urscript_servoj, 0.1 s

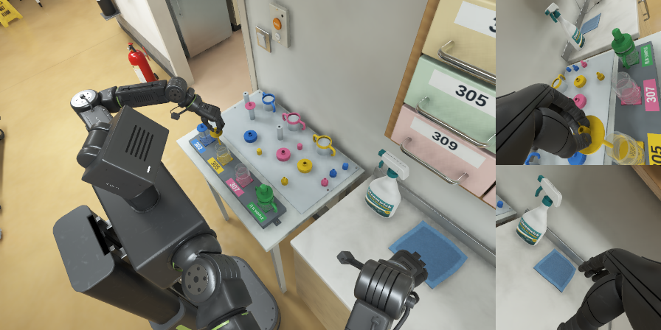R joints -64 76 91 125 87 -81 21, 376 -426 314, 0 0 -100, 100 0 0, 81, tips 13 -10 103, 18 89 104, 3 90 105, -11 90 102, -24 88 86. L joints 90 99 -92 132 102 -53 -21, 365 299 197, 0 0 -100, -64 77 -1, 5, tips 12 -30 104, 20 -48 105, 5 -47 104, -9 -36 47, -18 -35 43. Torso joints 767. Base. Camera 101 -452 1009, 26 54 -80, 79 -60 -15
servoj([-1.1134, 1.3235, 1.5946, 2.1830, 1.5175, -1.4158, 0.3695]) # right
rq_move(0) # right
set_thumb([0.013, -0.010, 0.103]) # right
set_index([0.018, 0.089, 0.104]) # right
set_middle([0.003, 0.090, 0.105]) # right
set_ring([-0.011, 0.090, 0.102]) # right
set_little([-0.024, 0.088, 0.086]) # right
servoj([1.5731, 1.7258, -1.5997, 2.3055, 1.7725, -0.9322, -0.3704]) # left
rq_move(240) # left
set_thumb([0.012, -0.030, 0.104]) # left
set_index([0.020, -0.048, 0.105]) # left
set_middle([0.005, -0.047, 0.104]) # left
set_ring([-0.009, -0.036, 0.047]) # left
set_little([-0.018, -0.035, 0.043]) # left
set_torso([0.767])
set_base([0.000, 0.000, 0.0000])

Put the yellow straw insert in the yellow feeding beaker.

servoj([1.5724, 1.7278, -1.6001, 2.3053, 1.7744, -0.9329, -0.3804]) # left
rq_move(255) # left
set_thumb([0.014, -0.039, 0.101]) # left
set_index([0.019, -0.042, 0.103]) # left
set_middle([0.005, -0.045, 0.103]) # left
set_ring([-0.009, -0.036, 0.046]) # left
set_little([-0.018, -0.034, 0.043]) # left
set_base([0.000, 0.000, 0.0001])
